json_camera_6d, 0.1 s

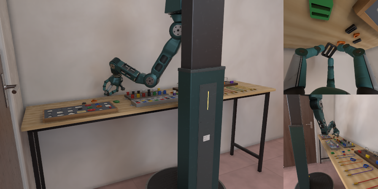R -249 -19 1629, -57 70 43, -79 -32 -52, 42, tips 0 -29 152, 25 15 153, -26 15 153. Base. Camera 426, -3 -97 -24
{"arm": {"position": [-0.249, -0.019, 1.629], "rotation": [0.229, 0.637, -0.736, -0.788, -0.323, -0.524], "gripper": 0.042, "thumb": [0.000, -0.029, 0.152], "index": [0.025, 0.015, 0.153], "middle": [-0.026, 0.015, 0.153]}, "base": [0.000, 0.000, 0.000]}

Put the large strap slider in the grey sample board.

{"arm": {"position": [-0.246, -0.017, 1.612], "rotation": [-0.055, 0.543, -0.838, -0.730, -0.594, -0.337], "gripper": 0.039, "thumb": [0.000, -0.027, 0.152], "index": [0.024, 0.014, 0.152], "middle": [-0.025, 0.014, 0.152]}, "base": [0.000, 0.000, 0.000]}
